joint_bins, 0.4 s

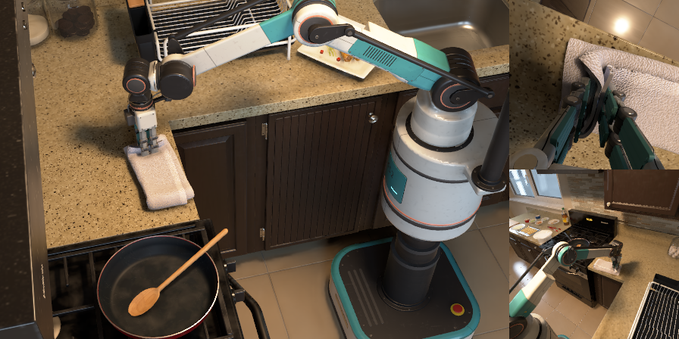R joints 14 62 117 0 90 -23, 819 -189 954, 0 0 -100, -17 98 0, 19. Torso joints 182. Camera 892 1272 2446, -17 -65 -74, -97 25 1

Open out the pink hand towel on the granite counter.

128 128 129 128 128 128 36 128
